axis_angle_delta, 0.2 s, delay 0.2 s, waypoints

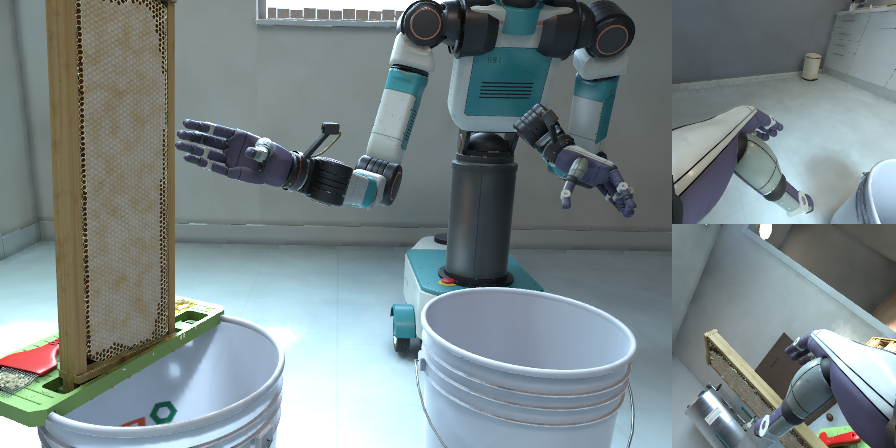R 612 -545 628, 92 -35 20, -39 -88 26, 93, tips 15 -10 122, 21 104 119, 4 105 123, -13 105 120, -28 101 99. L 382 121 497, 65 -12 -75, -18 -98 0, 93, tips 15 10 122, 21 -103 119, 4 -105 123, -13 -106 119, -28 -102 98. Camera 1420 -375 705, -97 0 -24, 0 100 2

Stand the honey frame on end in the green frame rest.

right position: -0.1 -0.1 0.0; rotation: -0.88 -0.39 0.26 0.6; gripper: 9.3; thumb: 0.0 0.0 0.0; index: 0.0 0.1 -0.1; middle: 0.0 0.0 0.0; ring: 0.0 0.0 0.0; little: 0.0 0.0 0.0
left position: -0.1 -0.1 0.0
